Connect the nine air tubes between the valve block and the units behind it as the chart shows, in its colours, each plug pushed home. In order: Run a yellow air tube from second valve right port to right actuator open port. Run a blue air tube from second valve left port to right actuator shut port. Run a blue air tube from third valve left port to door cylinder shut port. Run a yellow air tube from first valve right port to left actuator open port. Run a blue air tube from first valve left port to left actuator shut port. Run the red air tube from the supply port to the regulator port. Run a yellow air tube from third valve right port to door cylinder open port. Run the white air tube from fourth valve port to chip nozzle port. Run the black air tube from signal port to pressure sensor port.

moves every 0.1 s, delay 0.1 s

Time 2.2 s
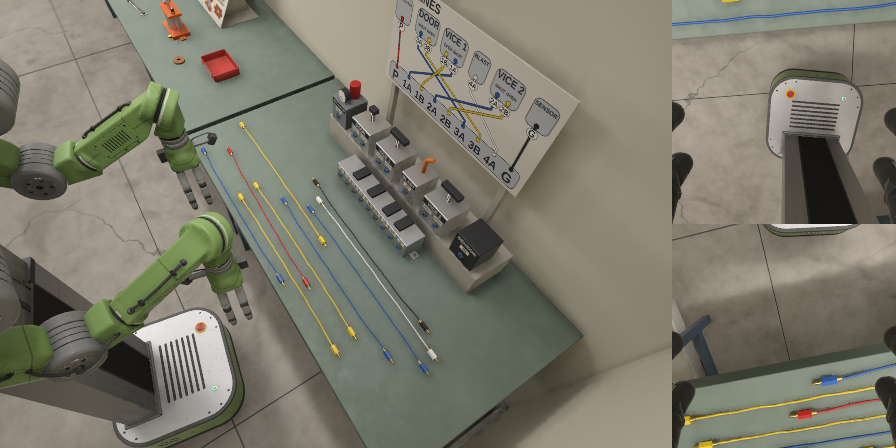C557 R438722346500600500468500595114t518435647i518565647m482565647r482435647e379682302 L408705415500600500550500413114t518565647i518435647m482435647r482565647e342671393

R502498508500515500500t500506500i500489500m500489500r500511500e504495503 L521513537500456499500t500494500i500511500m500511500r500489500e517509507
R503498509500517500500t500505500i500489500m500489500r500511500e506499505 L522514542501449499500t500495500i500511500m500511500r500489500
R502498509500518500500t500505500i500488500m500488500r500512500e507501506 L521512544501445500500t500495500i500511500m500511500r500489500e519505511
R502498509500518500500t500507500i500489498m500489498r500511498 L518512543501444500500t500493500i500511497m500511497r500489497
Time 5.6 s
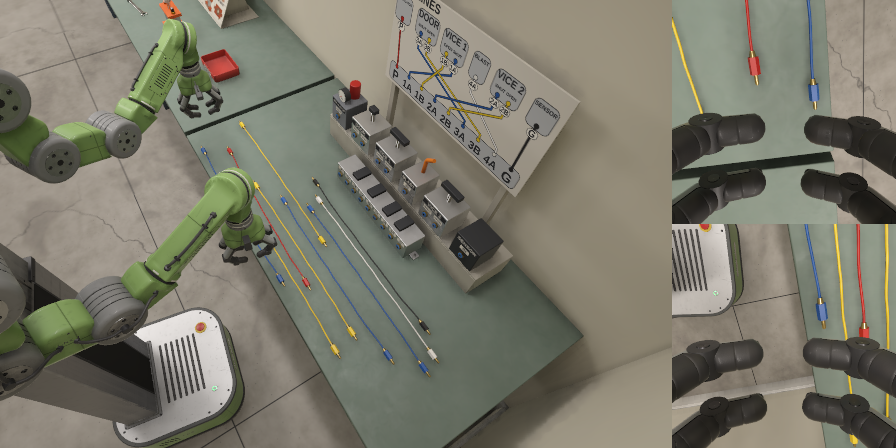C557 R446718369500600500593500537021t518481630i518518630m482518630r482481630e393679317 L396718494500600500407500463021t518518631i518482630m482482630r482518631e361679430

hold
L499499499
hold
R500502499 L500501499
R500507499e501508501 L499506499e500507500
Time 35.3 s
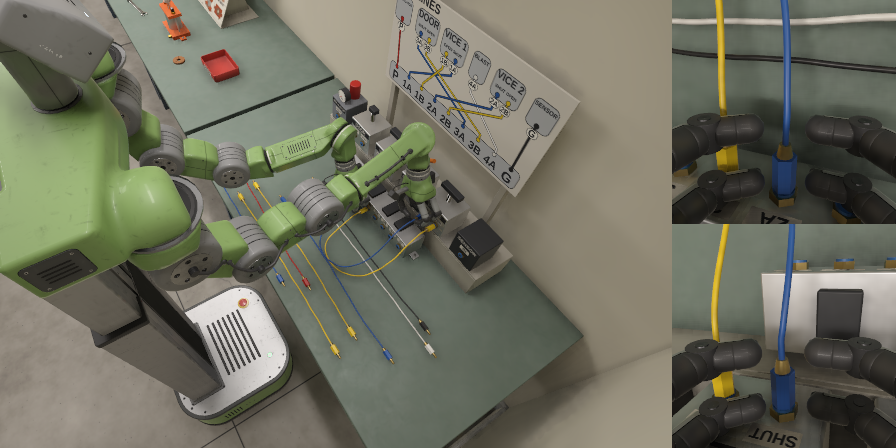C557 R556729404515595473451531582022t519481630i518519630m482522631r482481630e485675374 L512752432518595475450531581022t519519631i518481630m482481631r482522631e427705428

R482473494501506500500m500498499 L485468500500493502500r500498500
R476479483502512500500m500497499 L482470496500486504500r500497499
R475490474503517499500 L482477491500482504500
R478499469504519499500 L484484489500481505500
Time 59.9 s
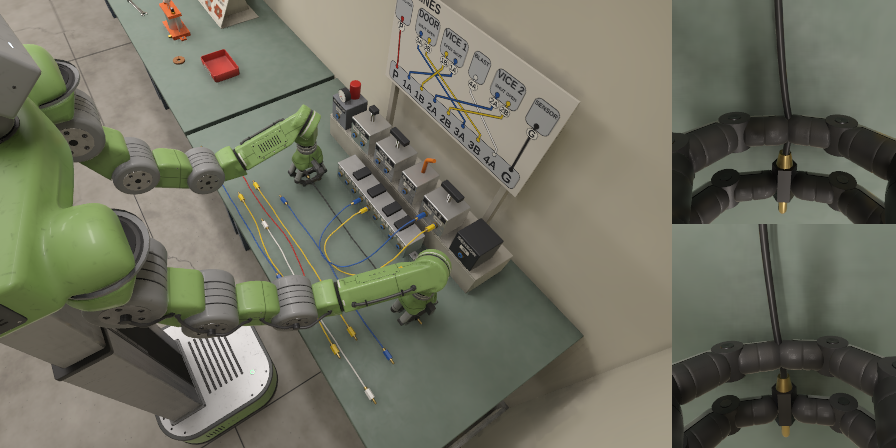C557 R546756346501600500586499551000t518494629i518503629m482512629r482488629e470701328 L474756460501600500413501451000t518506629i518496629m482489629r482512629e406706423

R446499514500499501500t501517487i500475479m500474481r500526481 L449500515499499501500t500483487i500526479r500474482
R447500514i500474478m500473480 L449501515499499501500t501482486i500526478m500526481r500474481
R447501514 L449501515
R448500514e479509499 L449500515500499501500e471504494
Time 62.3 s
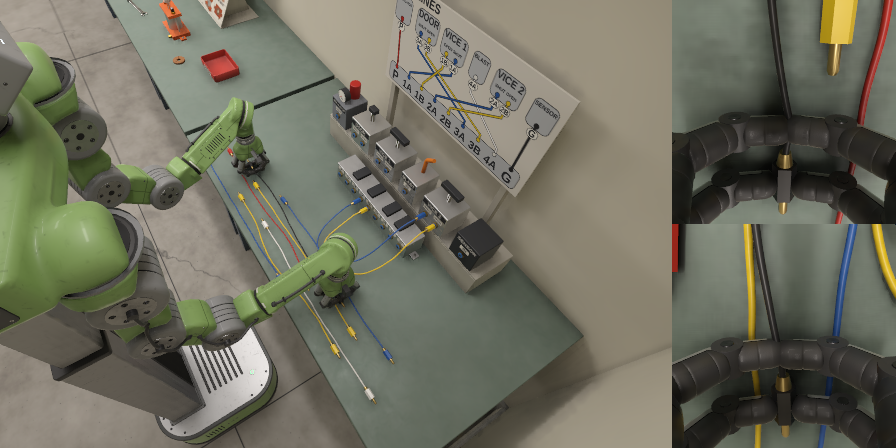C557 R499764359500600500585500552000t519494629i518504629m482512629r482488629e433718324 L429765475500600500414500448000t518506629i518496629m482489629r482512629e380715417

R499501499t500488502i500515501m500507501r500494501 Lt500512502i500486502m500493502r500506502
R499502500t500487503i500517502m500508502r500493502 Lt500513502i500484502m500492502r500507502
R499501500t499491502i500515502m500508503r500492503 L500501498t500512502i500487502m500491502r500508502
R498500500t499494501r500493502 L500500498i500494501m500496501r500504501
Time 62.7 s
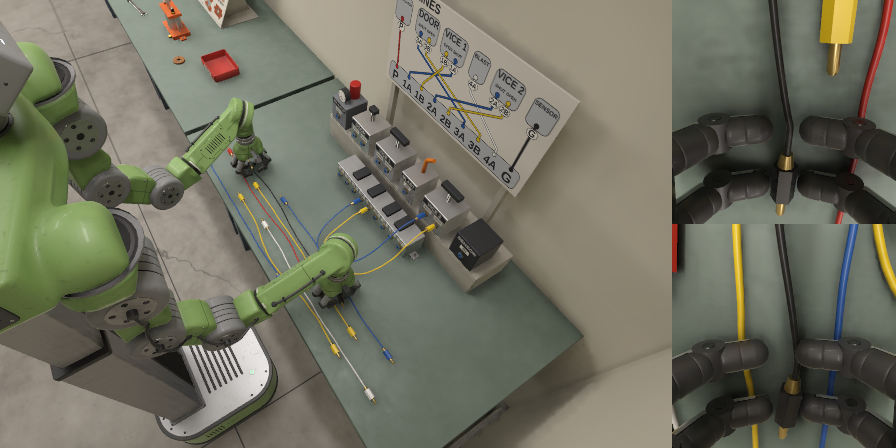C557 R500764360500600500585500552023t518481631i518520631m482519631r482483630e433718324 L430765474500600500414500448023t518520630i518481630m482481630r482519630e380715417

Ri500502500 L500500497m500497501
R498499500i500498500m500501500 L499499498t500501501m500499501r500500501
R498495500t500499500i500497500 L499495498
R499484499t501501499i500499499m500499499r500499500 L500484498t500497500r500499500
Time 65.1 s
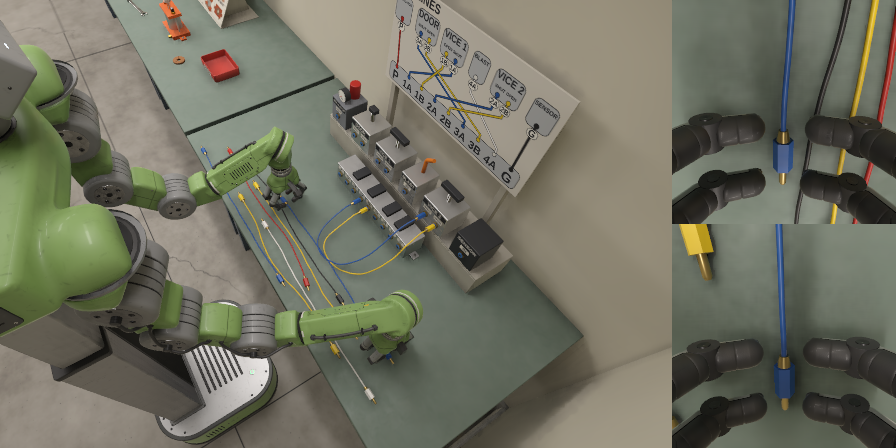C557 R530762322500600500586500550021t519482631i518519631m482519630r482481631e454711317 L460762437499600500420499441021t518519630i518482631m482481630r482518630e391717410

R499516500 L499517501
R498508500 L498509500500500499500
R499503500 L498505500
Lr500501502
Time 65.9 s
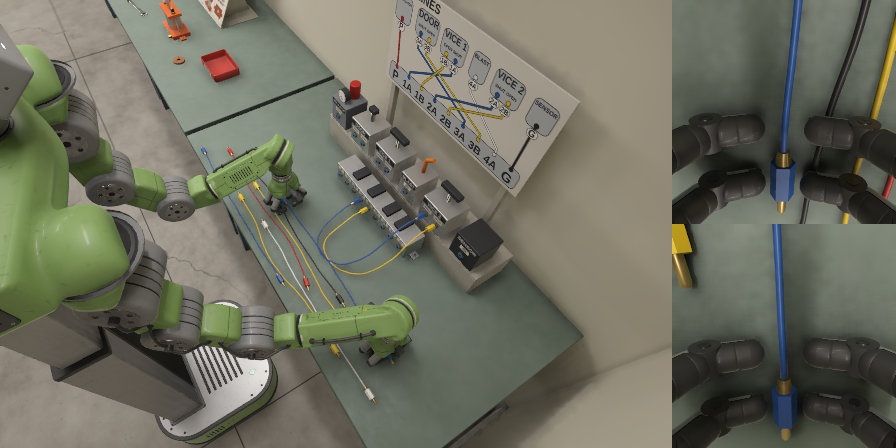C557 R530765322501600500586499550018t519484630i518518630m482518630r482482630e453712317 L460765437500600500420500440019t518518630i518483631m482482630r482518629e390718410

Li500505500
Rt500503501i500496501m500495501r500504501 Lt500496500i500505500m500505500r500502502
Rt500502501i500496501m500496501r500504501 Lt500497500i500505500m500505500
Rt500502500i500495500m500501500r500499500 Lt500497500i500505500m500505500
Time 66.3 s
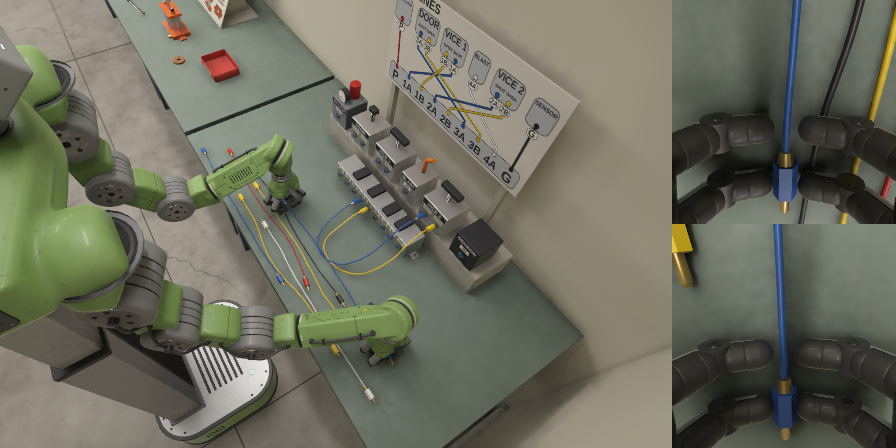C557 R530765322501600500586499550009t519488631i518512631m482514631r482486631e453712317 L460765437500600500420500440009t518514630i518489631m482488631r482517628e390718410

Rt500503500i500495500r500499500 Lt500497500i500505500m500505500
Rt500503500i500495500 Lt500496500i500505500m500500501r500502502
Rt500503500i500495500 Li500505500m500499500
Rt500503500i500495500 Lt500496500i500505500r500502502
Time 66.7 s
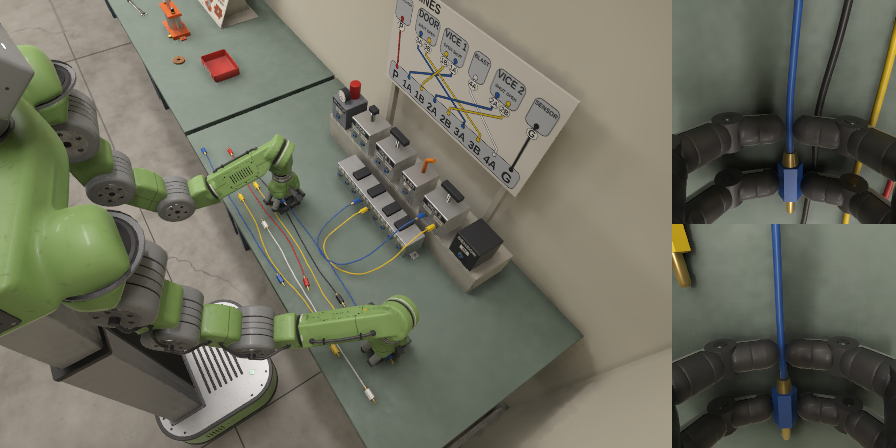C557 R530765322501600500586499550001t519491630i518508630m482515630r482485630e453712317 L460765438500600500420500440001t518511630i518494631m482489631r482518628e390718410

Rt500503500i500495500 Lt500501500i500505500
Rt500503500i500495500 Li500506499
Rt500499500i500499500m500499500r500501500 Lt500496498i500507496m500507497r500496500
Rt500507495i500488492m500488494r500512494 Lt500488493i500516487m500518489r500484493
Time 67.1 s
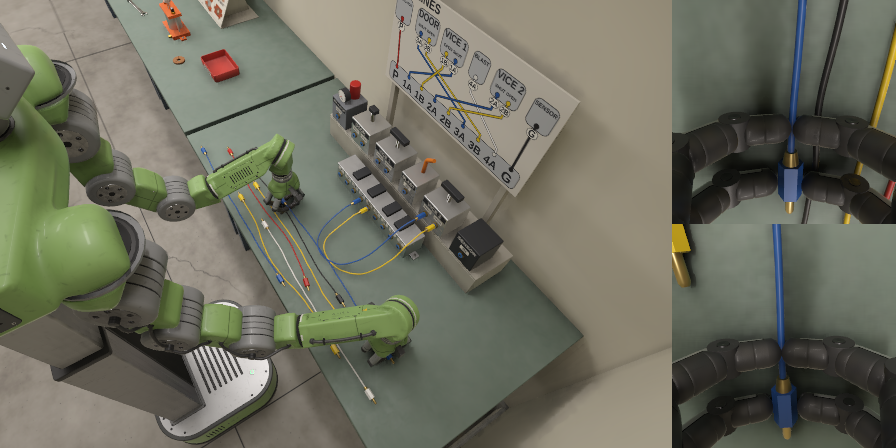C557 R530765322501600500586499550000t519491631i518507631m482515630r482485630e453712317 L460765438500600500420500440000t519512630i518497631m482491630r482518628e390718410

Rt500514489i500478483m500478485r500523485 Lt500481487i500524478m500526480r500475485
Rt500519485i500472476m500473479r500528479 Lt500481486i500526476m500525479r500474484
R498500500t500518487m500474481 L499502500t500482488i500525478m500524481r500475486
R498494501t500516488i500475479m500476484r500525482 L499495499t500482487i500526477r500474485
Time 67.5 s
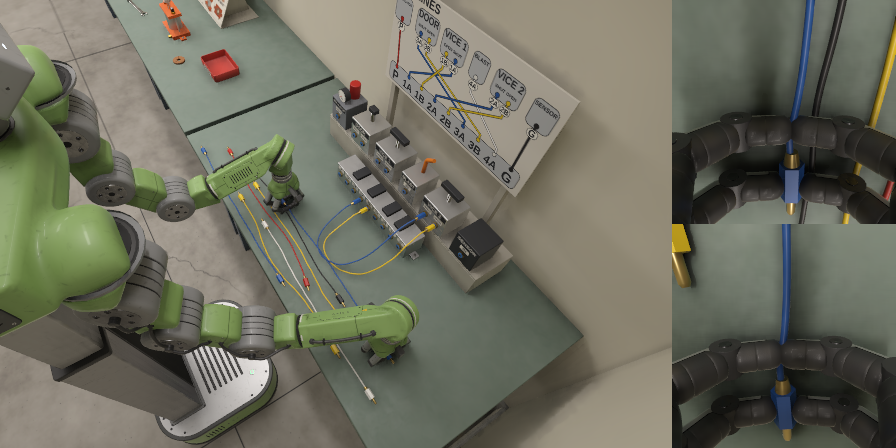C557 R530765322501600500586499550000t519495628i518503628m482512628r482488628e453712317 L460765437500600500420500440000t519510629i518497629m482493628r482517628e390718410

R497485503t499515488i500476480m500475483r500525482 L500485498t500481487m500525481
R496471505t499516489m500474483r500526482 L501470495500502500500r500474483
R493462507500497500500m500474482 L501460492500505500500m500526480
R487459509500491500500i500475479 L500460488500510500500i500527477
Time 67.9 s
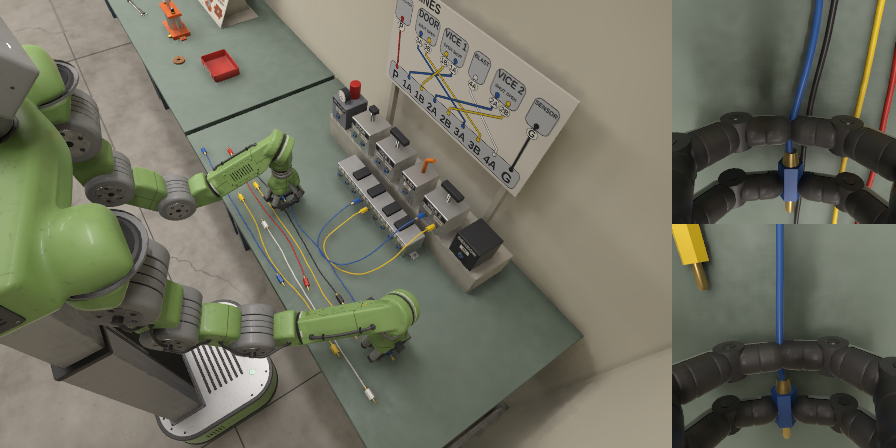C557 R529755323501600500586499551000t518495628i518504629m482512629r482488629e453710318 L461755436500600500418500443000t519509629i518497630m482493629r482516628e392715410

R483463512500486500500t501516488m500474481r500527481 L499465485500516500500
R481471514500483501500i500474478 L498473485500519500500t500481486m500526479
R481480514500482501500r500527480 L498480486499520500500i500527476
R481486513500481501500 L498485487499519501500
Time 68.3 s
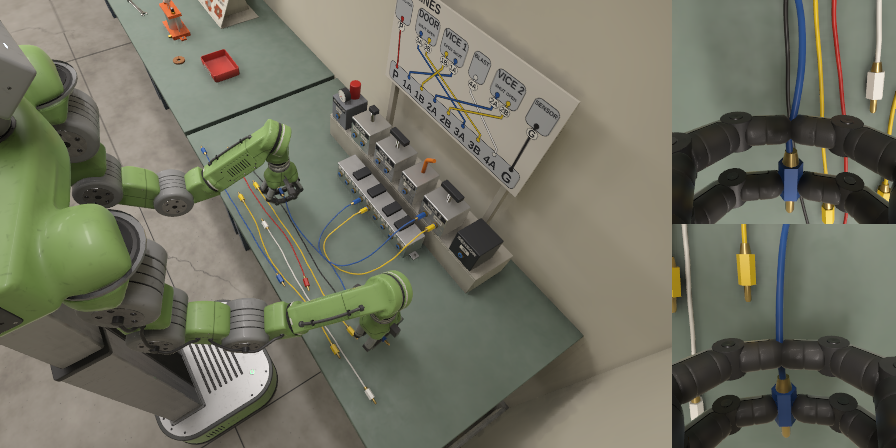C557 R521742329501600500570499571000t519494629i518504629m482512629r482488629e449705319 L460743429501600500405500468000t519509629i518497630m482493629r482516628e392709408

R481488512499481501500t499517487 L498487487500519501500
R481489512499481501500 L497489487500519500500
R482489511500481501500 L496490486500519500500
R482490511500481501500 L496490486500519500500
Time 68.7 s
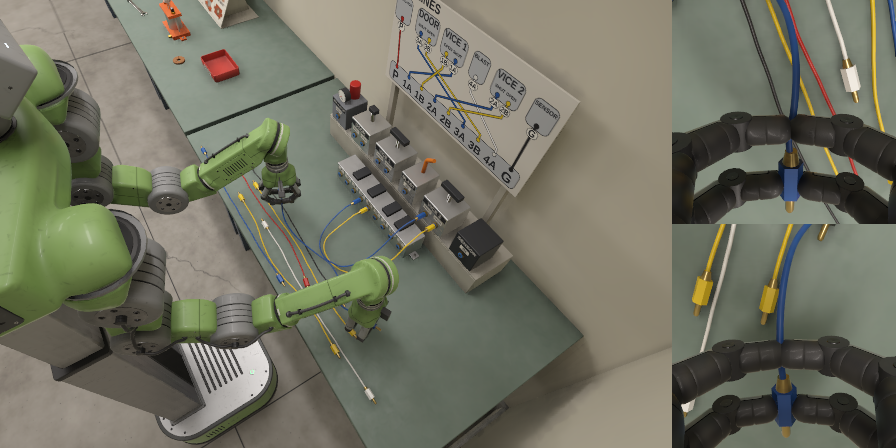C557 R514738334501600500548500588000t518494629i518504629m482512629r482488629e443702320 L459738424500600500400500495000t519509630i518497630m482493629r482516628e390704406

R482489511500481501500 L497489487500520500500
R481490512500482501500 L497490487500520500500
R482490511500482500500 L497490487500519500500
R482490511500481500500 L497490487499519500500
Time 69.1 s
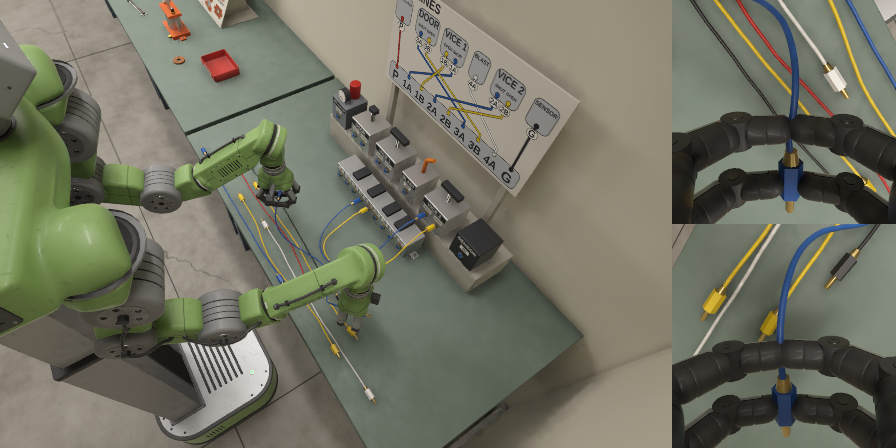C557 R507734339501600500524500597000t518494629i518504629m482512629r482488629e437698321 L459734418500600500403500522000t519509630i518497630m482493629r482516628e388700404

R482490511500482501500 L497489487499519500500
R483491510500484501500m500473480 L497490488500517500500
R486492508500486501500 L497492490500514500500
R491495505 L498496494500508500500
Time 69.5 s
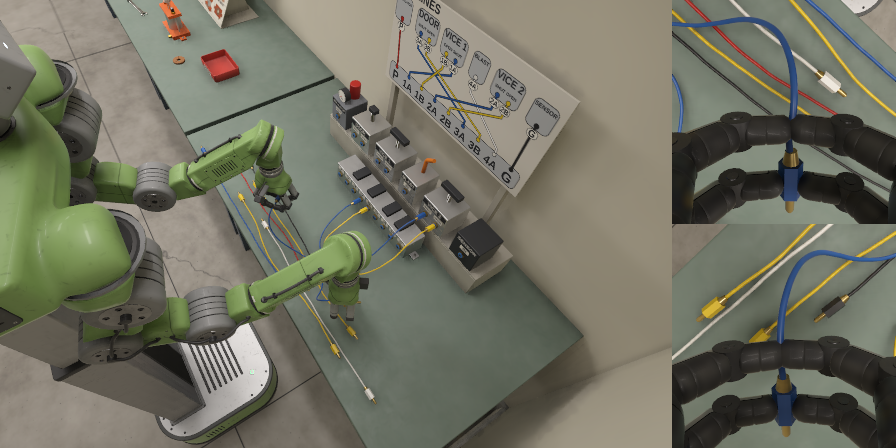C557 R501730343500600500502500600000t518494629i518504629m482512629r482488629e432695320 L458730414500600500410500544000t519509630i518497630m482493629r482516628e387696403

R496498502501497500500 L499498498500503500500
hold
R500500499500500500500
hold
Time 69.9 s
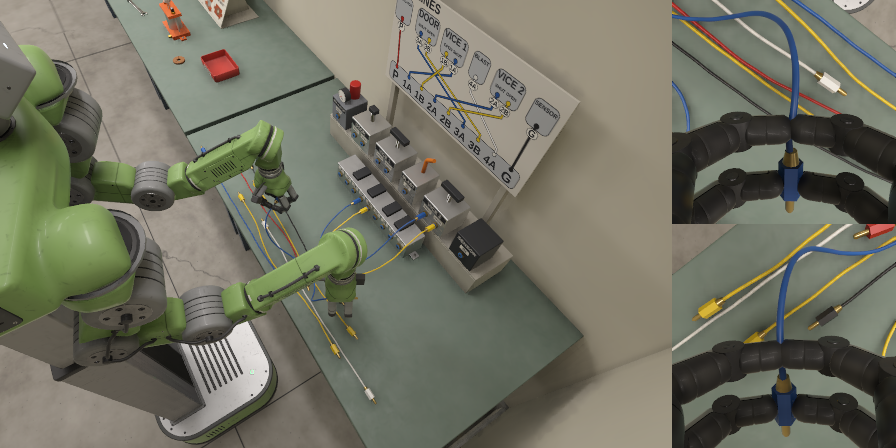C557 R501730343500600500501500600000t518494629i518504629m482512629r482488629e432695320 L458730414500600500411500545000t519509630i518497630m482493629r482516628e387696403

hold
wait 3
R498500500 L498499499
hold
hold
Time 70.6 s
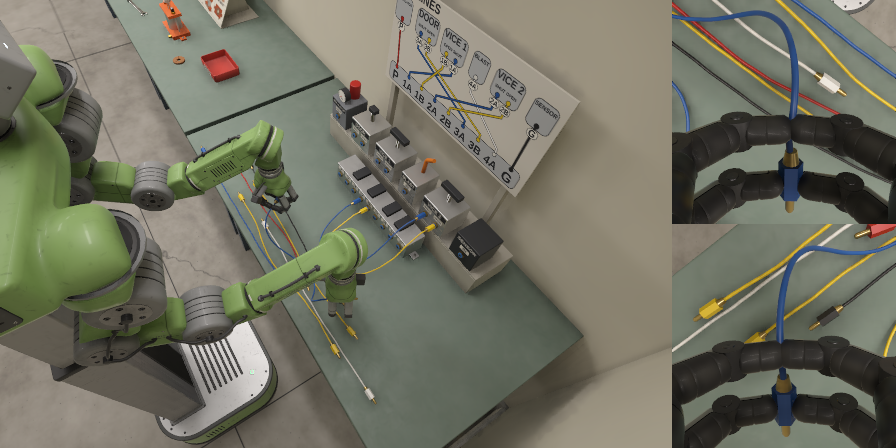C557 R501731343500600500501500600000t518494629i518504629m482512629r482488629e432695320 L457730414500600500411500545000t519509629i518497630m482493629r482516628e386696403

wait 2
B500501500
B501502500
B502503500
Lr500474482 B503504500
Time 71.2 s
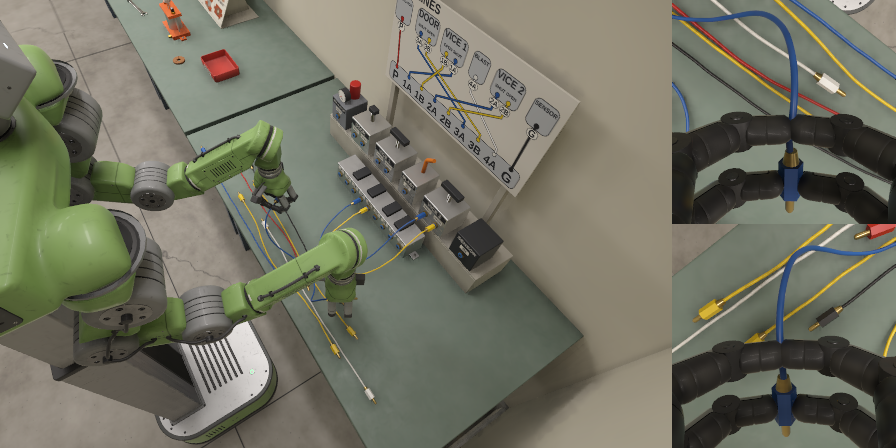C557 R501731343500600500501500600000t518494629i518504629m482512629r482488629e432695321 L457730414500600500411500545000t519509629i518497630m482493629r482516628e386696403

R499499500 L499500501 B503505500
B504506500
B504507500
B505508500
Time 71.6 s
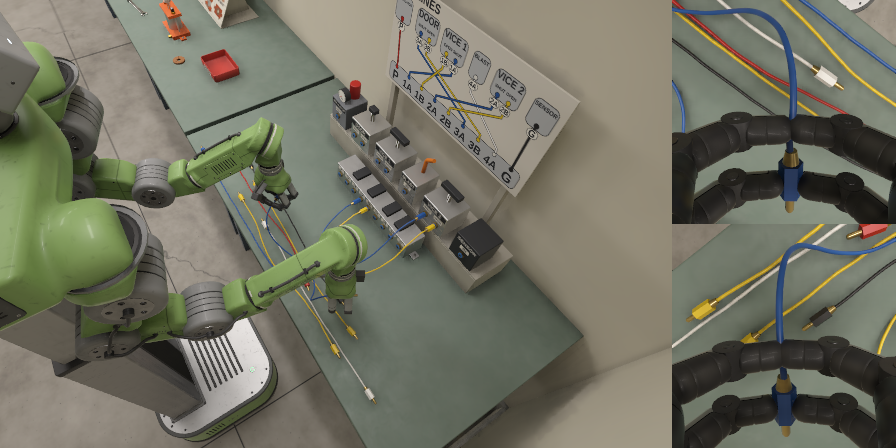C557 R501731346500600500501500600000t518494629i518504629m482512629r482488629e432694324 L458730417500600500411500545000t519509629i518497630m482493629r482516628e386696406

B505508500
B506509500
B506509500
B506509500
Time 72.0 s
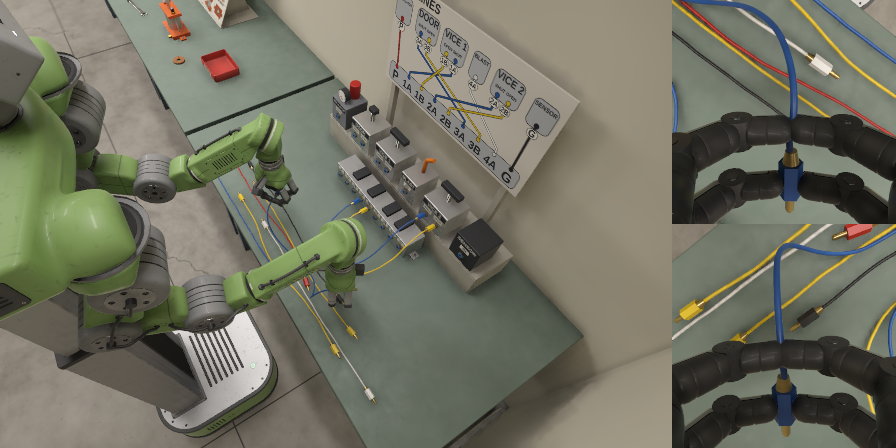C557 R501731350500600500501500600000t518494629i518504629m482512629r482488629e432694328 L458730421500600500411500545000t519509629i518497630m482493629r482516628e387696411

B506509500
B506510500
B506510500
B505509500
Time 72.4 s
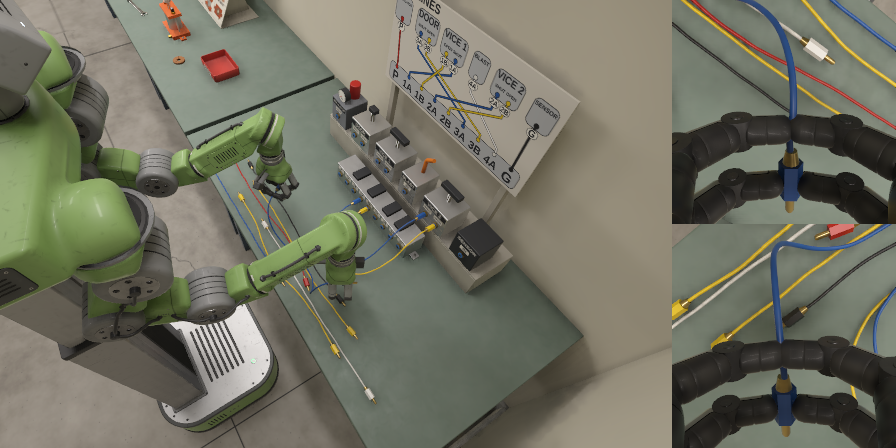C557 R501731354500600500501500600000t518494629i518504629m482512629r482488629e432694333 L458730425500600500411500545000t519509629i518497630m482493629r482516628e387696415

B505508500
B505508500
B505508500
Ri500472476 B505507500
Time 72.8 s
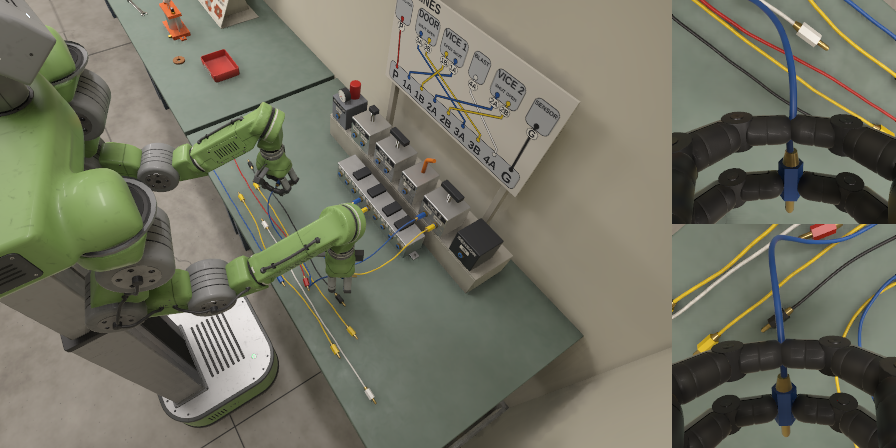C557 R501731359500600500501500600000t518494630i518505630m482512629r482488629e432694337 L458730430500600500411500545000t519509629i518497630m482493629r482516628e387696419

B504506500
Rt500518485 B503505500
B503505500
B503504500
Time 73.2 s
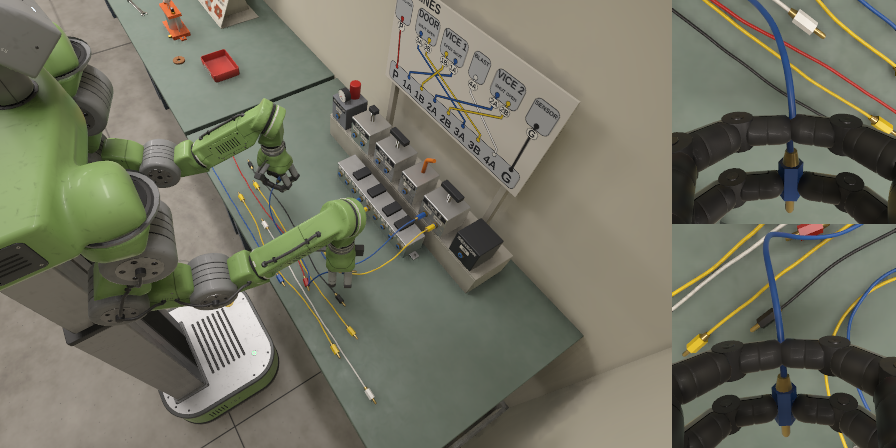C557 R501731362500600500501500600000t518494630i518505630m482512629r482488629e432694339 L458730432500600500411500545000t519509629i518498630m482493629r482516628e387696422

hold
B500501500
hold
B501501500
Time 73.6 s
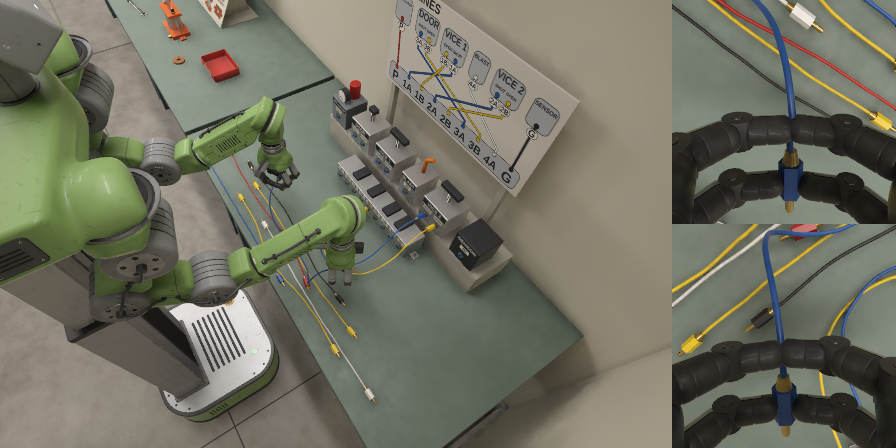C557 R501731363500600500501500600000t518494630i518505630m482512629r482488629e432694340 L458730434500600500411500545000t519509629i518498630m482493629r482516628e387696423

B502502500
B502503500
B502504500
B503505500
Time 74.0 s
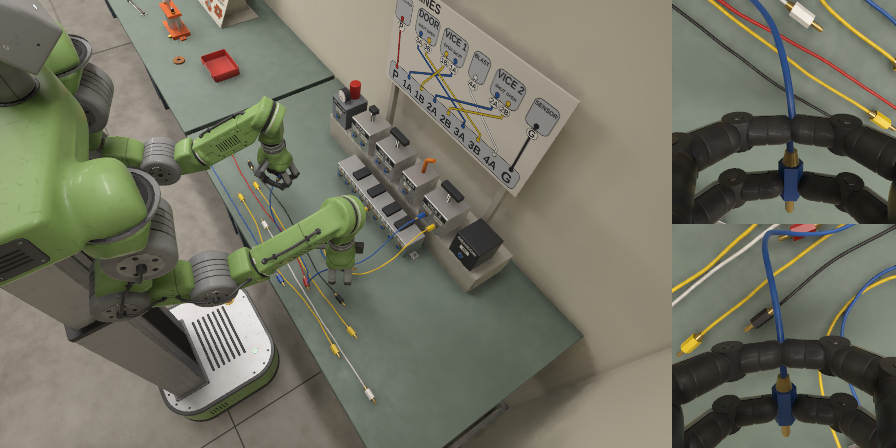C557 R501731363500600500501500600000t518494630i518505630m482512629r482488629e432694341 L458730434500600500411500545000t519509629i518498630m482493629r482516628e387696424

B504507500
B505507500
B505508500
B505508500
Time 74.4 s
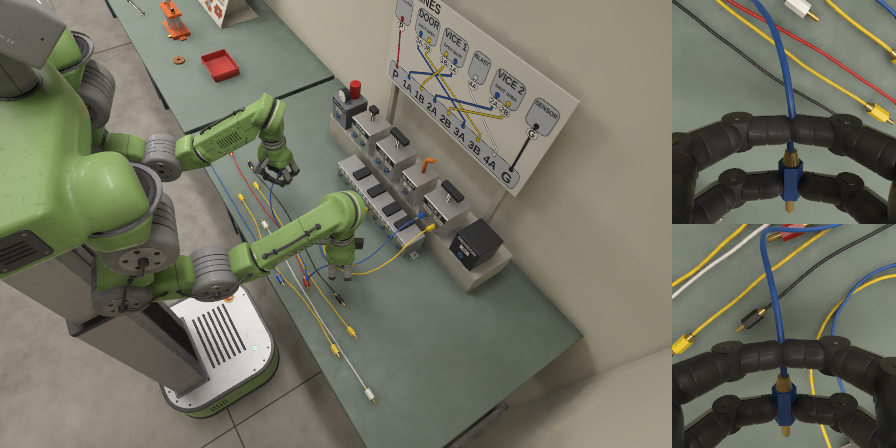C557 R501730367500600500501500600000t518494630i518505630m482512629r482488629e432694345 L458730438500600500411500545000t519509629i518498630m482493629r482516628e387696427

B505509500
B506509500
B506509500
B506509500
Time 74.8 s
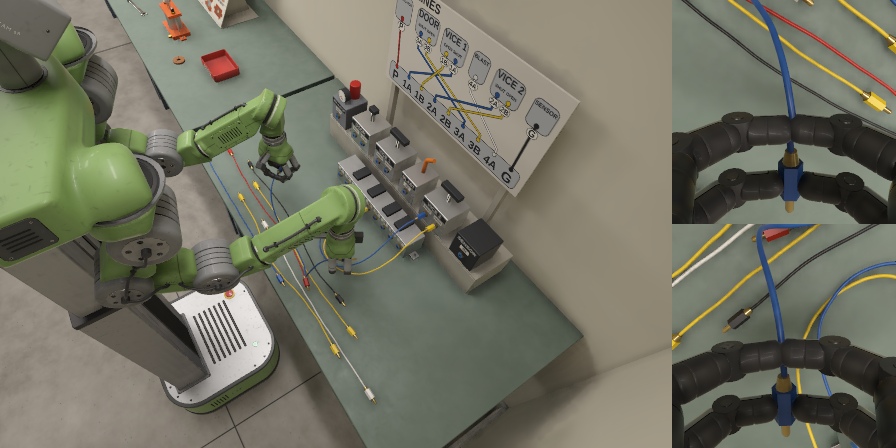C557 R501730371500600500501500600000t518494630i518505630m482512629r482488629e432694349 L458730442500600500411500545000t519509629i518498630m482493629r482516628e387696432

B506510500
B506510500
B506509500
B506508500
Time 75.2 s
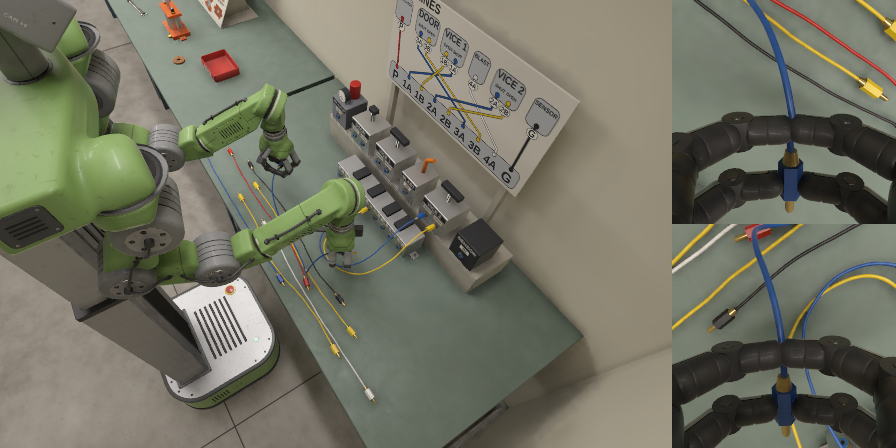C557 R501731376500600500501500600000t518494630i518505630m482512629r482488629e432694354 L458730447500600500411500545000t519509629i518498630m482493629r482516628e387696436

B505508500
B505508500
B504507500
B504506500
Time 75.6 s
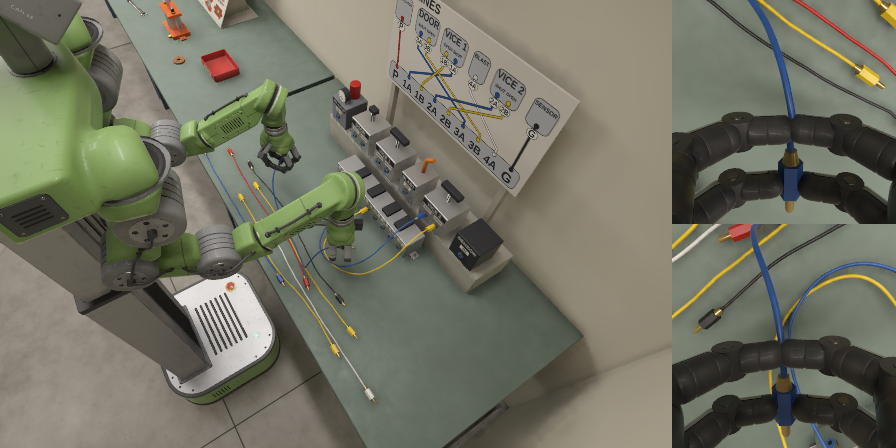C557 R501731380500600500501500600000t518494630i518505630m482512629r482488629e432694357 L458730451500600500411500545000t519509629i518498630m482493629r482516628e387696440

B503505500
B502504500
B502503500
hold
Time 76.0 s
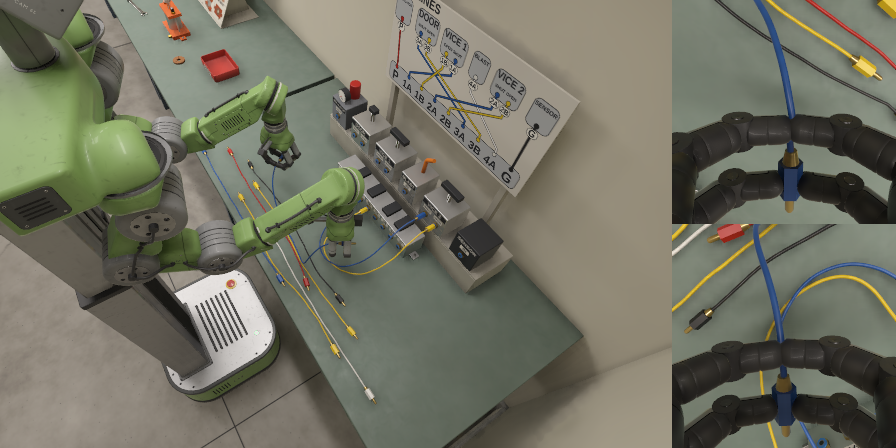C557 R501731382500600500501500600000t518494630i518505630m482512629r482488629e432694359 L458730453500600500411500545000t519509629i518498629m482493629r482516628e387696442

hold
B500501500
B502503500
B503505500
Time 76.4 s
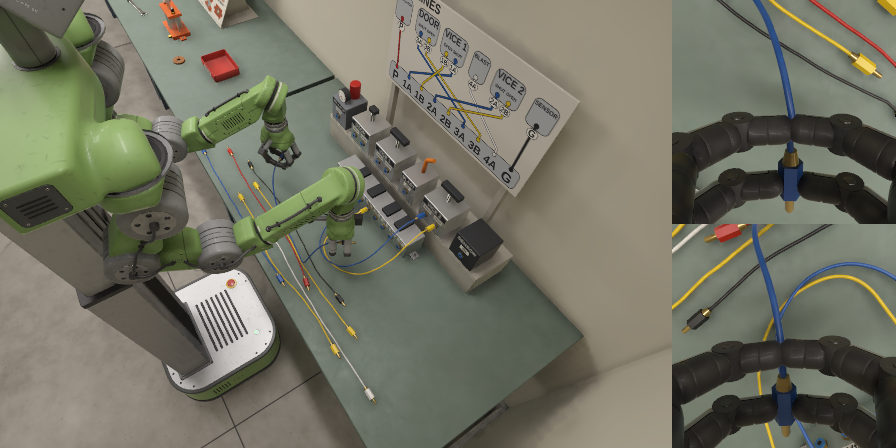C557 R501731382500600500501500600000t518494630i518505630m482512629r482488629e432694360 L458730453500600500411500545000t519509629i518498629m482493629r482516628e387696443

Li500526477 B504507500
B505508500
B506509500
B506508500
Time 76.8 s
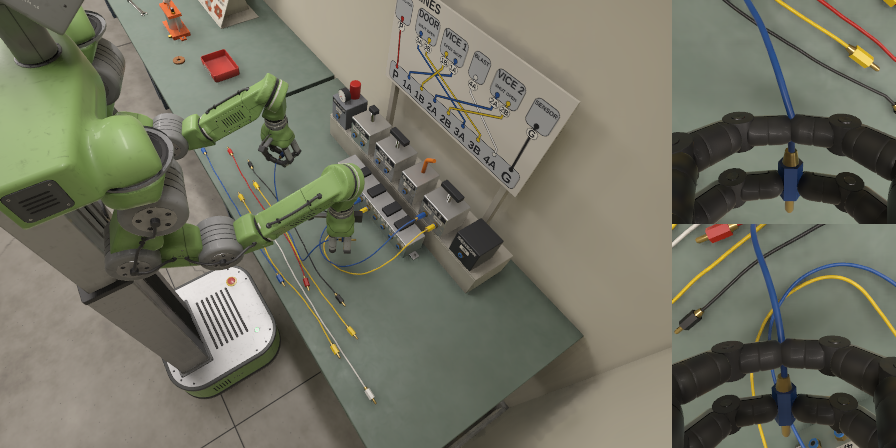C557 R501731386500600500501500600000t518494630i518505630m482512629r482488629e432694364 L458730457500600500411500545000t519508629i518498629m482493629r482516628e387696446

B505507500
B504506500
B502505500
hold
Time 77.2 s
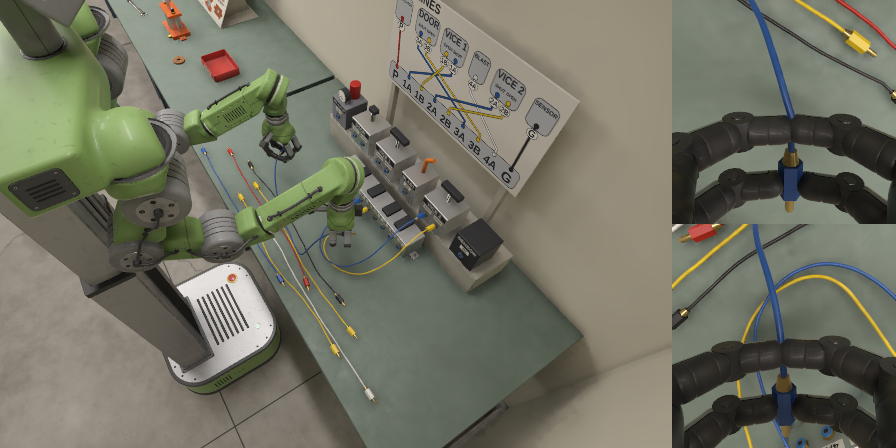C557 R502731389500600500501500600000t518494630i518505630m482512629r482488629e432694367 L458730460500600500411500545000t519508629i518498629m482493629r482516628e387696449

hold
hold
hold
hold
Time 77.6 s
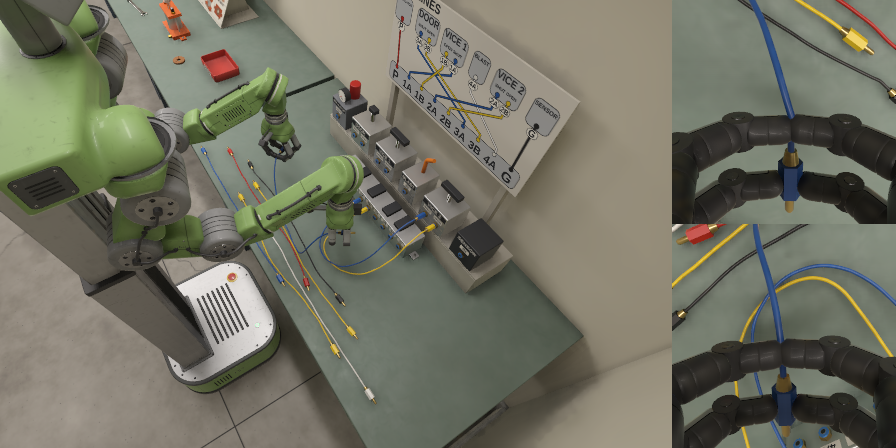C557 R501730389500600500501500600000t518494630i518505630m482512629r482488629e432694367 L458730460500600500411500545000t519508629i518498629m482493629r482516628e387696449

hold
hold
hold
hold
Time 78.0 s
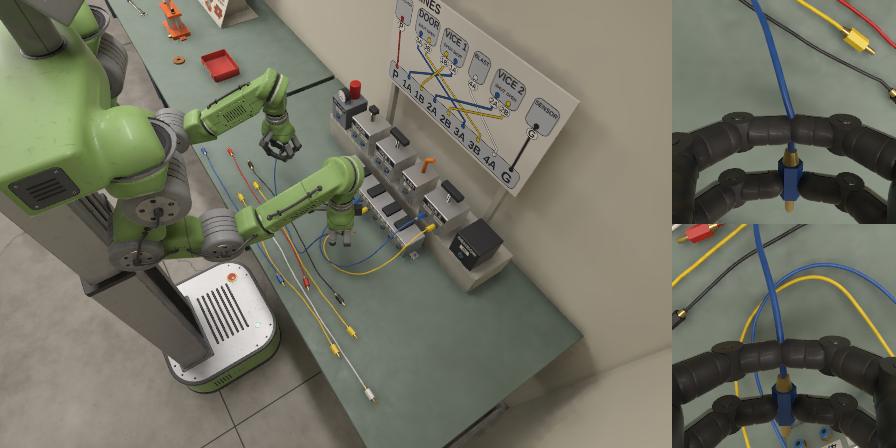C557 R501730389500600500501500600000t518494630i518505630m482512629r482488629e432694367 L458730460500600500411500545000t519508629i518498629m482493629r482516628e387696449

hold
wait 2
R500504507502496501500 L509497503500504500500
R500510514504492501500 L521495505500508500500e520490504
R502516520507488502500e505508503 L533494508500512500500e530485506
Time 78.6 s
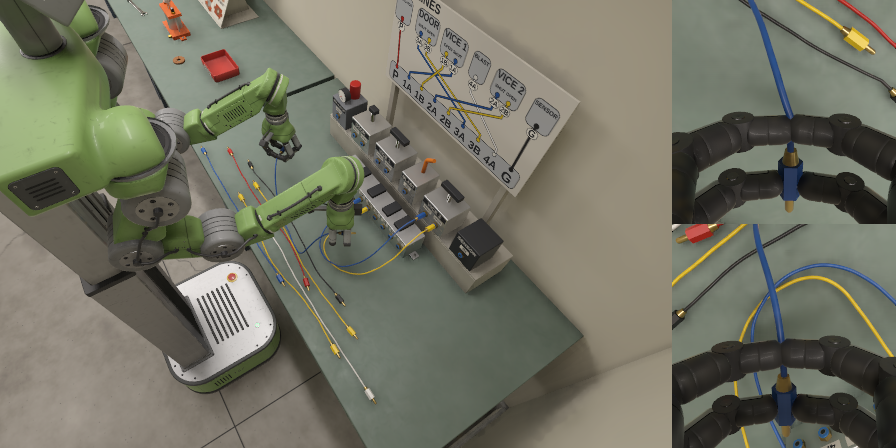C557 R501732391499600502497498600000t518494630i518505630m482512629r482488629e433696368 L461730461500600500412500548000t519508629i518498629m482493629r482516628e391694450

R504520523508486502500e506506503 L539495509500515500500e534482507
R507522524509485502500e510506504 L542499510500517499500e537483507
R509523523510484502500e507504502 L543505511500517499500t499482487e537489508
R512524520510484502500e505500501 L543509513500517498500e538493509
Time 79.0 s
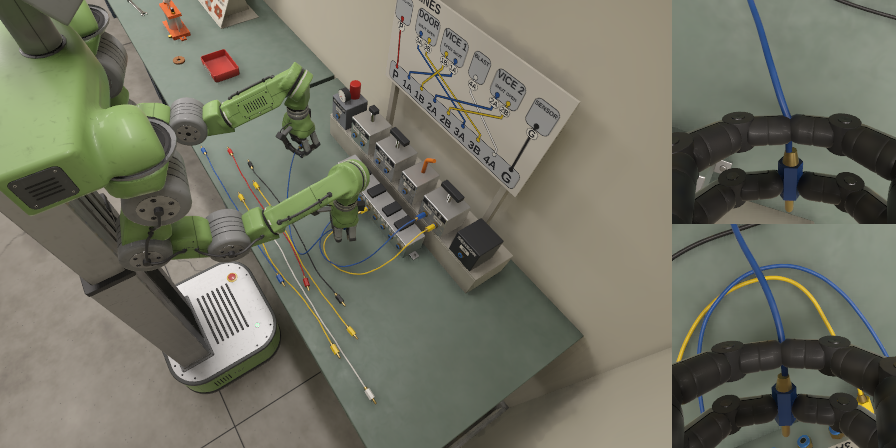C557 R504742402494599513475486596000t518494630i518505630m482512629r482488629e437698369 L479730465499600500426499567000t519509630i518497630m482492629r482516628e406687453

R515524517510484502500 L542510515500517498500r500473482
R518525515509484502500 L538509518500516498500t500481485i500527475m500527478
R520524513509485502500 L535506520501515498500
R519520511507489501500r500528479 L528503518501511498500
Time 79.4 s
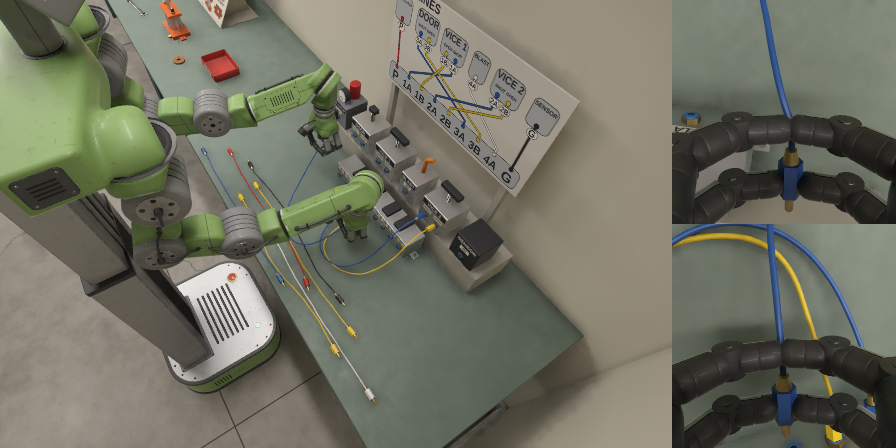C557 R511752409486596523456473585000t518494630i518504630m482512629r482488629e447698371 L496734472499600500443500582000t519509630i518497630m482493630r482516629e421682457

R517514510505493500500 L521501514500506498500
R509507506 L510499508500502499500
hold
hold
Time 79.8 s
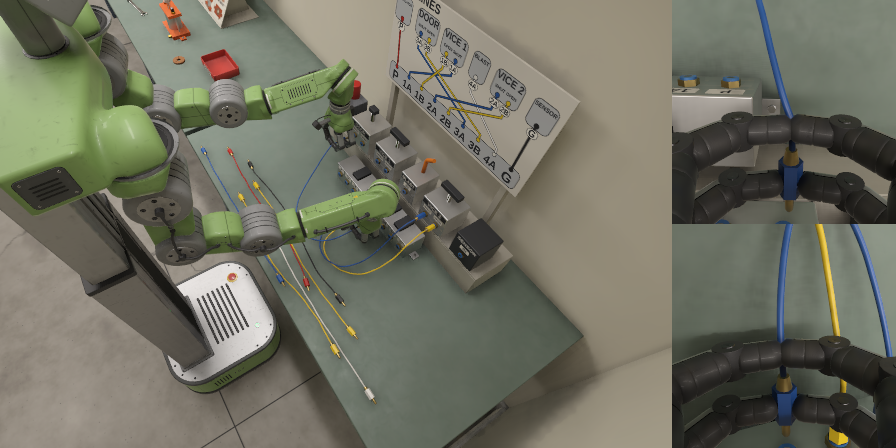C557 R517756411483595526451469581000t518494630i518504630m482512629r482488630e452698373 L502734476499600500448500585000t519509630i518497630m482493630r482516629e427679459

hold
L499500500500500499500
hold
hold
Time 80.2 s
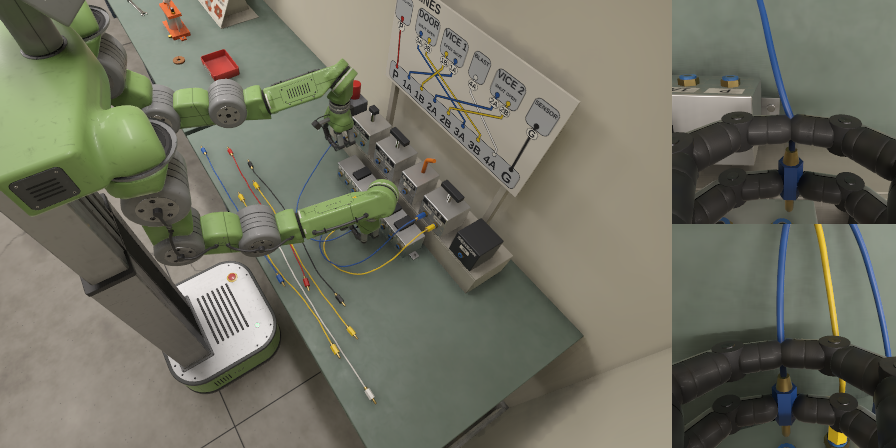C557 R516756411484595527451469581000t518494630i518504630m482512629r482488630e452698372 L502734475500600500448500585000t519509630i518497630m482493630r482516629e427680459

hold
hold
R501498501 L501497500500501500500
R503498503 L504497500
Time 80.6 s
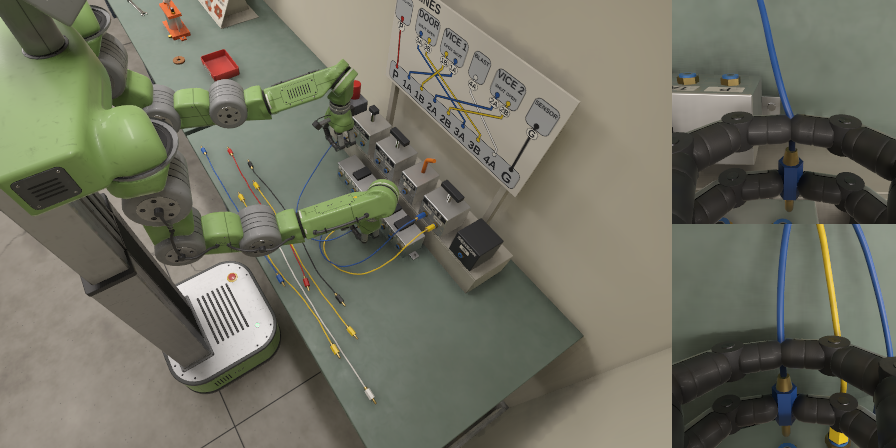C557 R516756411484595527451469581000t518494630i518504630m482512629r482488630e452698373 L502734476500600500448500585000t519509630i518497630m482493630r482516629e427680459

R505498504 L506498501500501501500
R505498503 L505500503
R506498504 L506498505
R506498505 L506499505500500499500
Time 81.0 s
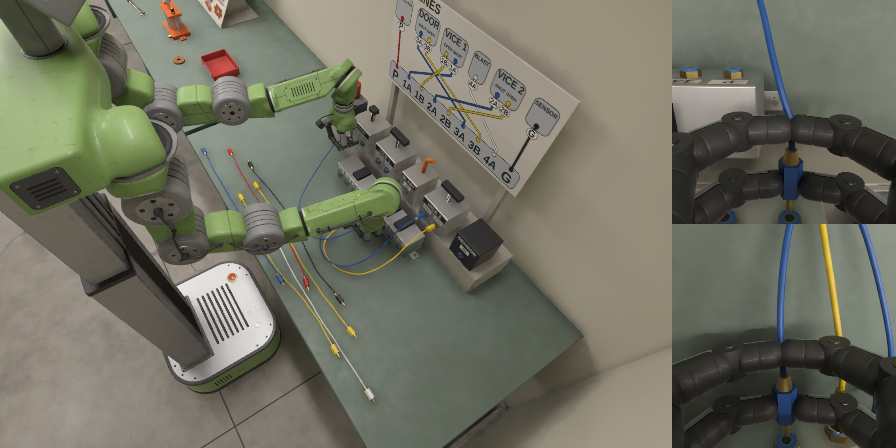C557 R519756413484595526451469581000t518494630i518504630m482512629r482488630e455697374 L505734476499600500449499586000t519509630i518497630m482493630r482516629e430677460

R506498505 L506499505
R506498505 L506499505
R508499506 L507499506
R509499506 L508499506
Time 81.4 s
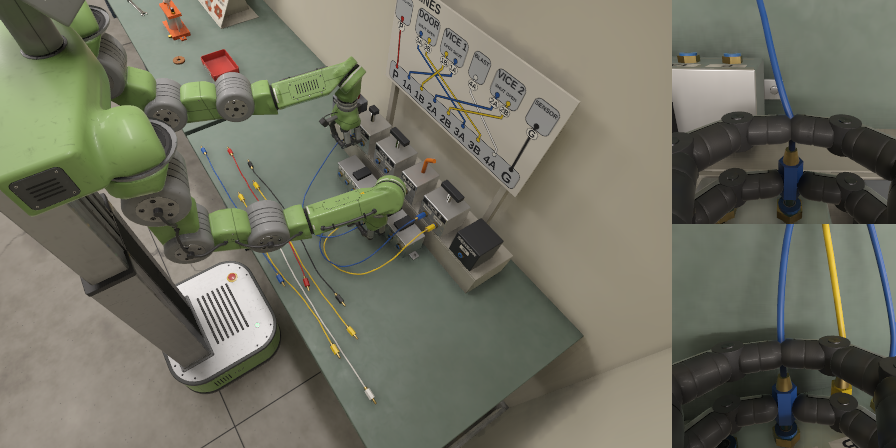C557 R521756414484595526451469581000t518494630i518504630m482512629r482488630e458696375 L507733478499600500449500586000t519509630i518497630m482493630r482516629e433675461

R508498505 L507499506
R507499505 L507499506
hold
hold
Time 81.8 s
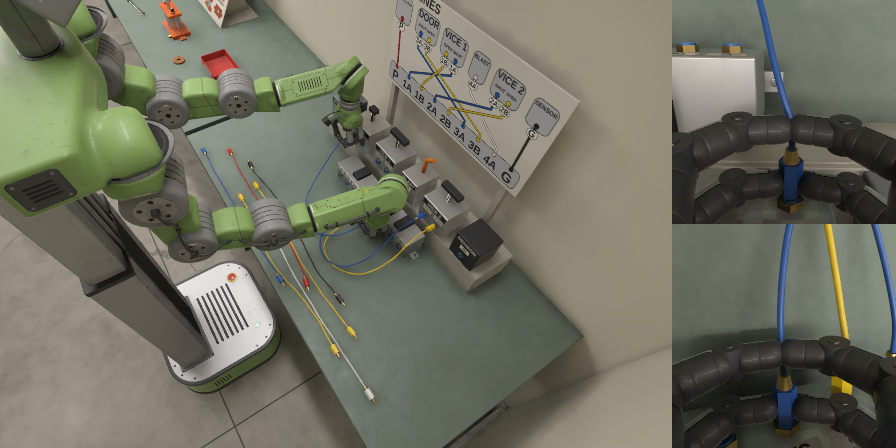C557 R522756415484595527451469581000t518494630i518504630m482512629r482488630e460696376 L509734479499600500448500586000t519509630i518497630m482493630r482517629e435673462

Rt501518486i500473477m500473480r500527479 L505499504i500527476
Rt501512491i500481485m500479487r500521486 Lt500487490i500519484m500519485r500478488
R504499503t500499497i500499495m500494496r500506495 Lt500499498i500500496m500503496r500491497
R504499502t500489500i500512500m500505501r500495501 L504499504t500508500i500486500m500490500r500501501
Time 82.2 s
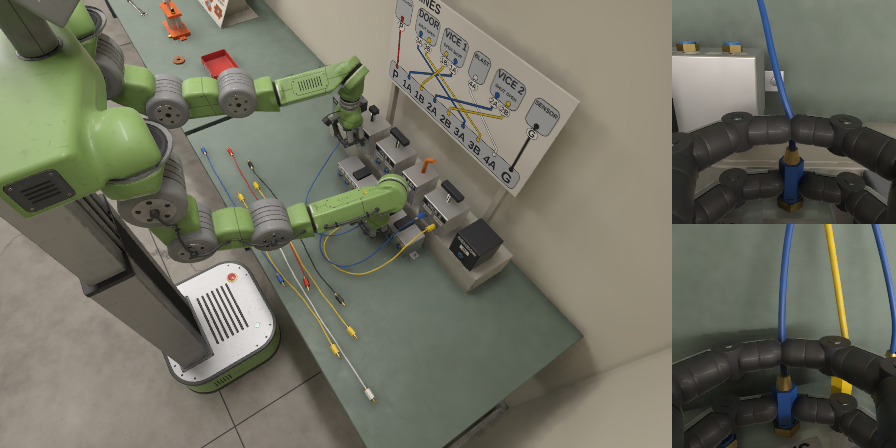C557 R523756415484595527451469581000t518492630i518506630m482512629r482488630e460696376 L509733479500600500448500586000t519509630i518497630m482493630r482516629e435673462

R503499502t500488500i500514500m500507501r500493501 Lt499510501i500484501m500488501r500502502
Rt500489502i500514502m500508502r500492502 L501500501t499510501i500484501m500488502r500503502
R499499500t500496501i500506501m500505501r500493501 L500500500t500504501i500493501m500487503r500503502
Rm500501500r500494501 L500500499m500487503r500501500
